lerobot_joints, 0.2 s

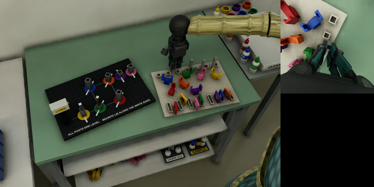R joints 112 43 68 98 105 82 -29, 774 -204 856, 0 0 -100, 98 -17 0, 11. Torso joints 461. Camera 82 354 1849, 51 -27 -81, -49 -87 -1
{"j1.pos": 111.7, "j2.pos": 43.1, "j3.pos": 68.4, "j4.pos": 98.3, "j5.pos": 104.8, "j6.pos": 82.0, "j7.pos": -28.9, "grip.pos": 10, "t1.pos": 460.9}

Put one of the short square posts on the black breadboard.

{"j1.pos": 113.1, "j2.pos": 42.7, "j3.pos": 69.3, "j4.pos": 97.6, "j5.pos": 106.1, "j6.pos": 83.7, "j7.pos": -28.9, "grip.pos": 8, "t1.pos": 461.0}
